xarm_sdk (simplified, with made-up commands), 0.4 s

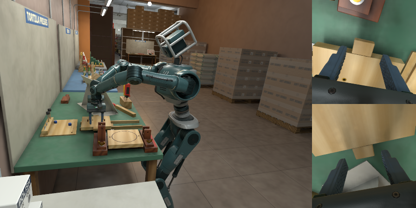R 546 -172 885, 0 -24 -97, 100 0 0, 58. L 546 37 884, 1 -1 -100, 100 0 1, 58. Base. Camera 563 1265 1387, -30 -91 -29, -95 29 8
right.set_servo_cartesian([545.7, -172.4, 885.4, -179.9, 14.1, 90.1])
right.set_gripper_position(447)
left.set_servo_cartesian([546.2, 37.2, 883.9, 179.6, 0.6, 90.1])
left.set_gripper_position(446)
base.move(0.0, 0.0, 0.0)

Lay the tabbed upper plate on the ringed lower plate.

right.set_servo_cartesian([544.8, -183.6, 851.2, -179.9, 14.1, 90.0])
left.set_servo_cartesian([545.3, 37.7, 842.5, 179.6, 0.6, 89.8])
